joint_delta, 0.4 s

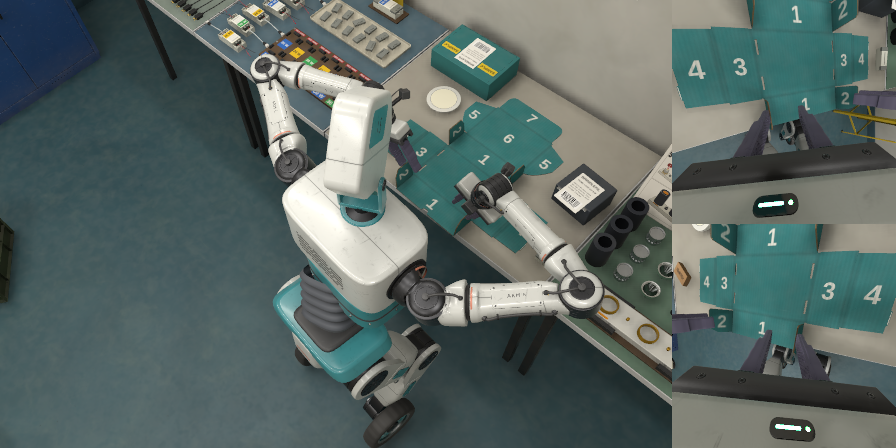R joints 106 46 -94 128 -81 64 -99, 363 -52 92, 12 41 -91, 4 -91 -40, 44. L joints 108 68 -96 135 -77 68 -109, 354 154 93, 16 -39 -91, 4 -91 40, 53. Torso joints 262. Base. Camera -377 -614 1556, 27 44 -86, 77 -63 -9

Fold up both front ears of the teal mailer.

R431410487418515466471501 L445398460434511437491492 T498 B500500500
